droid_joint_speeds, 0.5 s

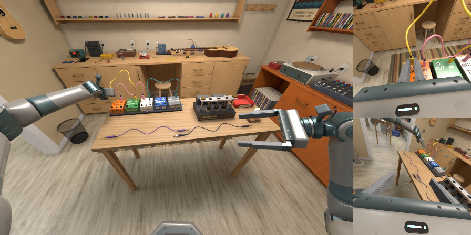R joints 16 43 20 133 -77 87 -28, 461 -248 239, 35 84 -42, 94 -32 13, 128. L joints 84 52 -93 74 48 -40 53, 888 489 124, 79 12 -60, 16 -99 0, 13. Torso joints 668. Camera 139 2 581, 75 1 -67, 2 -100 0

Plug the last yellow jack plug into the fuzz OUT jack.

[0.00, 0.00, 0.00, 0.00, 0.00, 0.00, 0.00, 0.00, -0.05, -0.02, 0.01, -0.01, -0.10, 0.01, 0.08, 1.00, 0.000]
